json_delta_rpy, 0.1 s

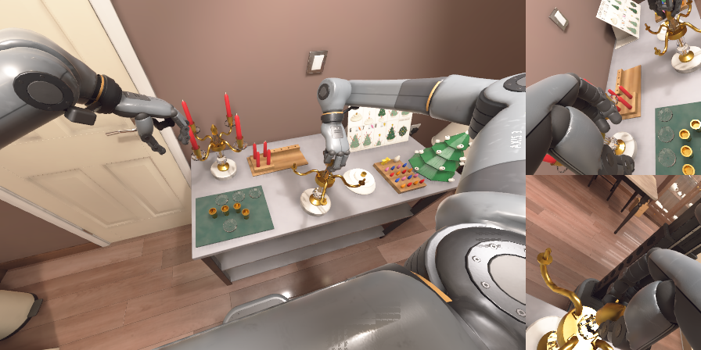R 455 -356 260, -2 0 -100, -99 16 2, 16, tips 16 30 123, 25 63 125, 6 61 124, -14 43 56. L 509 102 410, 2 -1 -100, -48 88 -1, 39, tips 17 -19 124, 26 -75 125, 6 -75 125, -13 -40 67. Base. Head -16 50. Camera 125 -21 689, 62 -18 -77, -27 -96 0

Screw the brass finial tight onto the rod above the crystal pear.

{"right": {"grip": 0.01}}
